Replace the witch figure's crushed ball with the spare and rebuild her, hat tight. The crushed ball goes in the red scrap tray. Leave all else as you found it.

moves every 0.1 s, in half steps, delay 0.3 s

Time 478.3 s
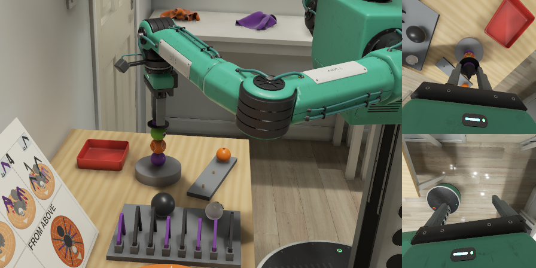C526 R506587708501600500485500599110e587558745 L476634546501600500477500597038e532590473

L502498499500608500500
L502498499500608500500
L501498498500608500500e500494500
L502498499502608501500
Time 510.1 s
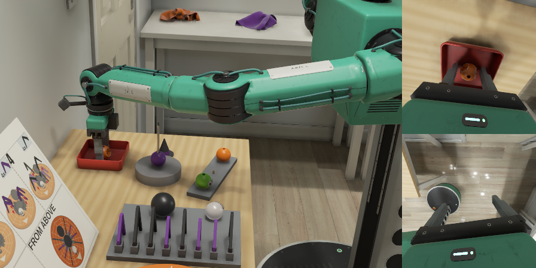C526 R506587708501600500485500599110e587558745 L437669564501600500505500600054e518604518

L502400501
L502388499e496438501
L509392498e496438499
L534406498e503456470
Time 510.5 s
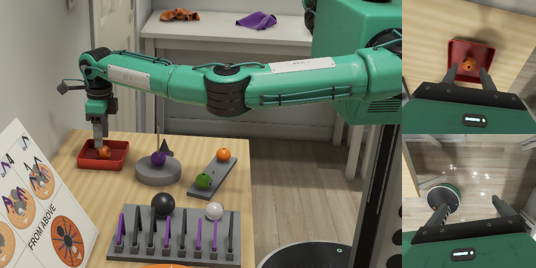C526 R506587708501600500485500599110e587558745 L437656563500600500505500600054e518599516

L565430499
L591460496
L607486497
L615500499
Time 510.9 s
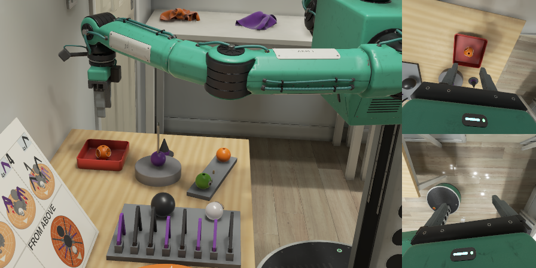C526 R506587708501600500485500599110e587558745 L442635564500600500505500600054e517588512

L615502501e524512434
L615502501e524504440
L615500499e524510447
L615500499e522512454
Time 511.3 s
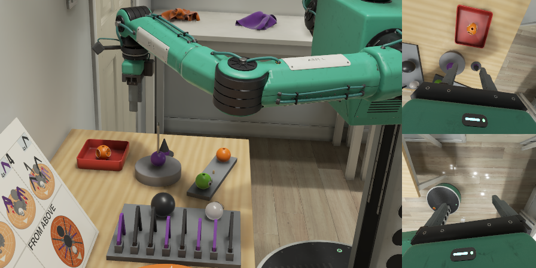C526 R506587708501600500485500599110e587558745 L463632563500600500505500600054e522589494

L615500499
L615502499499500498500
L613500499
L613506501
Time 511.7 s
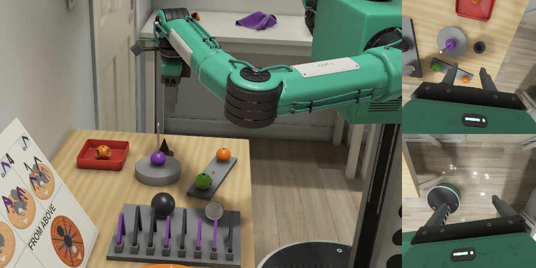C526 R506587708501600500485500599110e587558746 L487632563500600500505500600054e527590482

L609516499
L580550499
L546582499e511546491
L521598500e509552497
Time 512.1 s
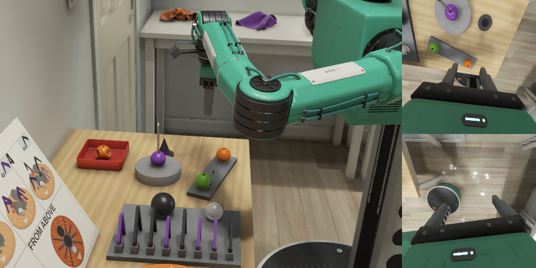C526 R506587708501600500485500599110e587558745 L510633563500600499505501600054e531592475

L508592500e509550498
L504568499e507538498
L502540499
L502518499
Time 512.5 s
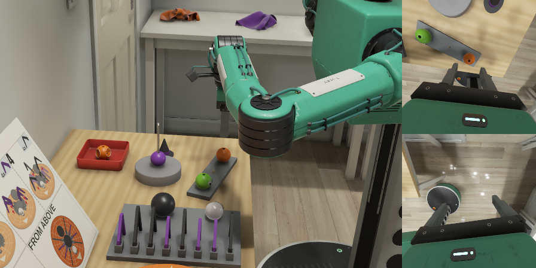C526 R506587708501600500485500599110e587558745 L519650563501600499505501600054e533600472

hold
hold
hold
hold
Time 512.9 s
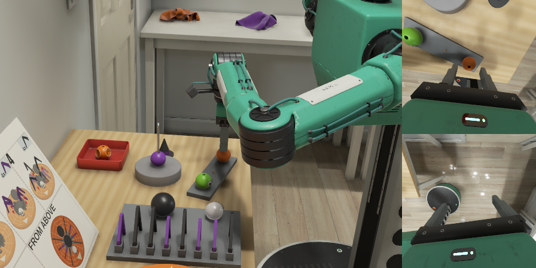C526 R506587708501600500485500599110e587558745 L519658563501600499505501600054e534605472

L502510499
L502522499
L502534499
L502538499
L502534499
L502522499
L502510499
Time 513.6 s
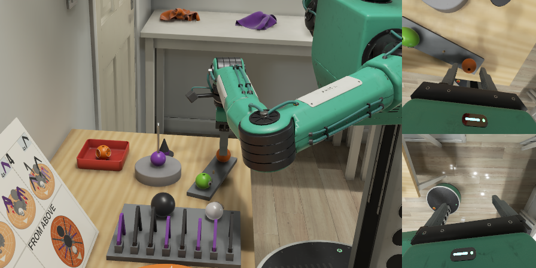C526 R506587708501600500485500599110e587558745 L519661563501600499505501600054e535608472

hold
hold
hold
hold
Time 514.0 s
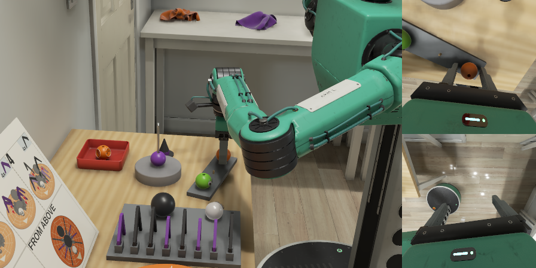C526 R506587708501600500485500599110e587558745 L519667563501600499505501600054e536611472

L502500499502500501479
hold
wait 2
L501496498
L501492498
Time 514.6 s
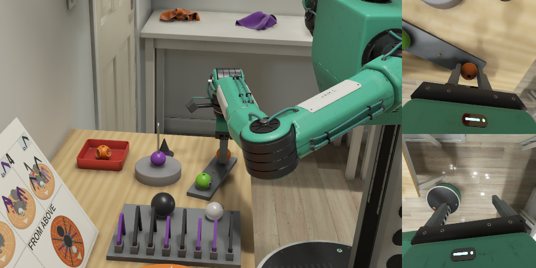C526 R506587708501600500485500599110e587558745 L519667563501600500505500600037e536611472

L502486499
L502478499
L502462499
L502438499
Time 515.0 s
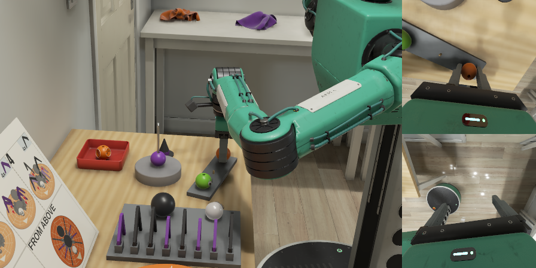C526 R506587708501600500485500599110e587558745 L519667563501600500505500600035e536611472

L495418496e489450501
L484402491
L465404483
L443418474498500499500
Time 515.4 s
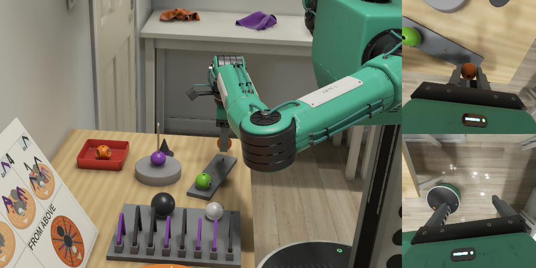C526 R506587708501600500485500599110e587558745 L519657563500600500505500600035e535607472

L424436467
L412454461
L406466457
L404470458
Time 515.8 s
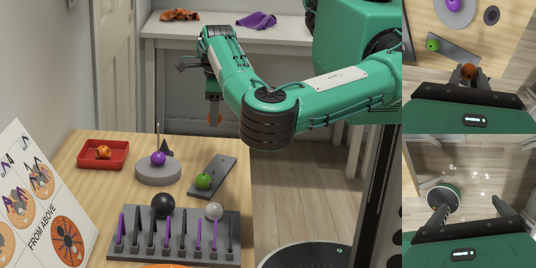C526 R506587708501600500485500599110e587558745 L509638559501600500505500600035e534596471

L408474460
L413478461e490482514
L432490469e492488512
L460506482e496500507
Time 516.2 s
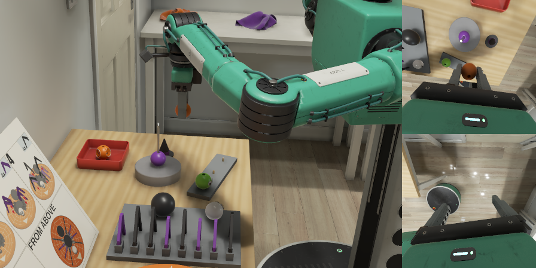C526 R506587708501600501485500599110e587558745 L489631551501600500505500600035e533591471

L484512491
hold
hold
L502500501501500502500
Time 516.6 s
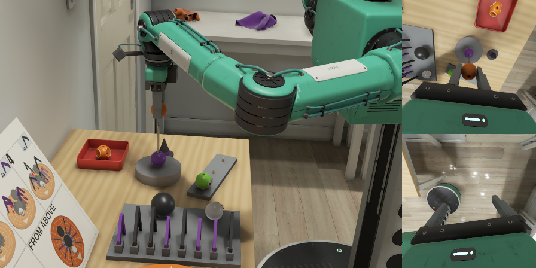C526 R506587708501600500485500599110e587558745 L476630546501600500505500600035e532589473

L502500499
hold
hold
hold
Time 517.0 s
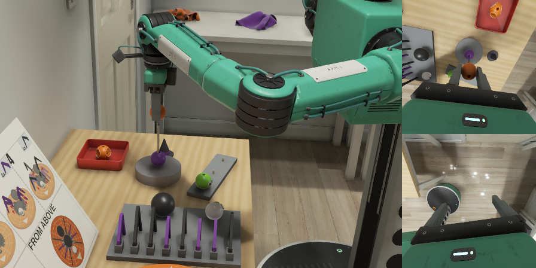C526 R506587708501600500485500599110e587558746 L476631546500600500505500600035e532589473

L502500499
L502504499
L502506499
L503508497
L503508497
L502510499
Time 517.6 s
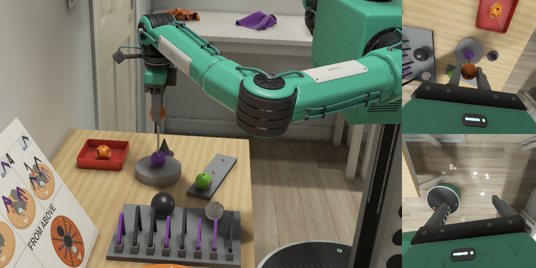C526 R506587708501600500485500599110e587558746 L476631546500600500505500600035e532590473

L502508499
L502508499
L503508497
hold
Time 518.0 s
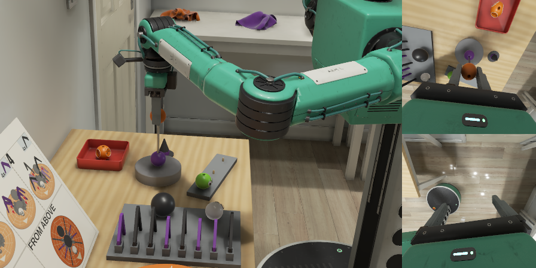C526 R506587708501600500485500599110e587558746 L476633546500600500505500600035e532591473

hold
hold
L502508499
L502522499
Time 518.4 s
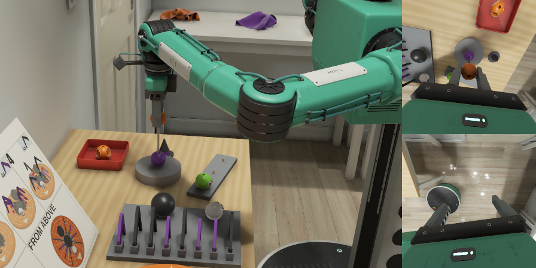C526 R506587708501600500485500599110e587558746 L476635546500600500505500600035e532592472

L503536497
L501544496
L501550496
L503550497
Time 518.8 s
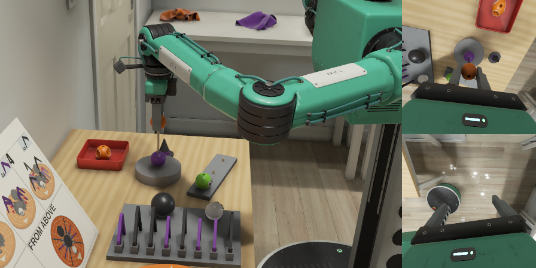C526 R506587708501600500485500599110e587558746 L476637546500600500505500600035e532593472

L503544497
L501538496e499510502
L501528496e499508502
L503516497500500500519
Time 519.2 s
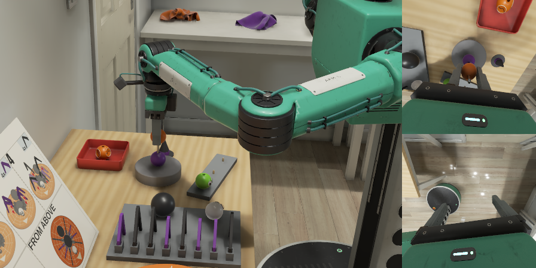C526 R506587708501600500485500599110e587558746 L476649546500600500505500600035e533598472

L503508497
hold
hold
hold
